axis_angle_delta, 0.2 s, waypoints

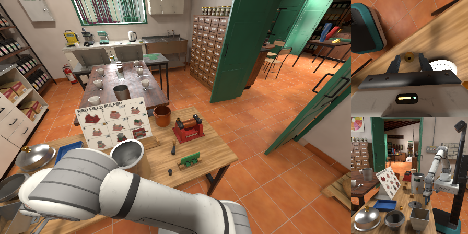R 107 598 24, 0 -1 -100, 10 100 -1, 50. Base. Camera 7 153 719, 75 2 -66, 2 -100 0

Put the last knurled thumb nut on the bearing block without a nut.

position: 0.0 0.0 -0.3; rotation: 0.10 -0.70 -0.70 0.7
base: 0.0 0.0 -0.1
